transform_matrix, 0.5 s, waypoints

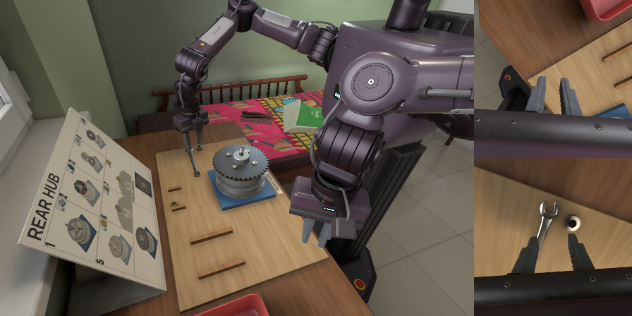R 524 -258 61, 0 0 -100, -91 -41 0, 40. L 402 267 168, 0 0 -100, 80 -60 0, 19. Base. Camera 633 459 552, -28 -74 -61, -94 34 2
right matrix: 0.407 -0.914 -0.004 0.524 -0.914 -0.407 0.000 -0.258 -0.001 0.003 -1.000 0.061; gripper: 0.040
left matrix: 0.603 0.798 -0.002 0.402 0.798 -0.603 -0.001 0.267 -0.002 -0.001 -1.000 0.168; gripper: 0.019
base: 0.000 0.000 0.000

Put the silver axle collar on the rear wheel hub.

right matrix: 0.857 -0.516 -0.003 0.501 -0.516 -0.857 0.000 -0.284 -0.002 0.002 -1.000 0.076
left matrix: 0.603 0.798 -0.001 0.402 0.798 -0.603 -0.002 0.267 -0.002 0.000 -1.000 0.168
